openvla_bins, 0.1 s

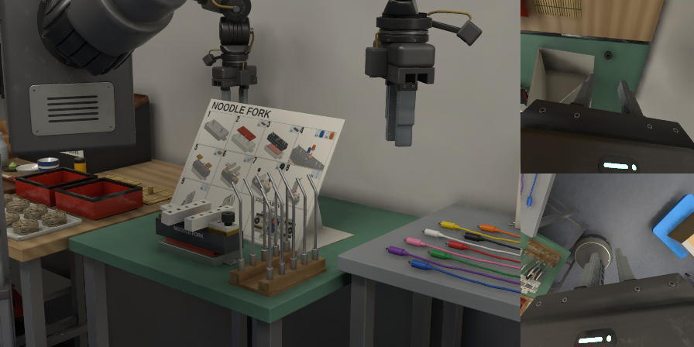R 182 -51 1025, 0 97 24, 16 24 -96, 28. L -65 -153 1992, 0 97 23, 76 -15 63, 40. Base. Camera 549, 0 -97 -24

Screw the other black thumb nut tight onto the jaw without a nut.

128 128 128 128 128 128 65 128 150 134 128 104 122 93 128 128 128
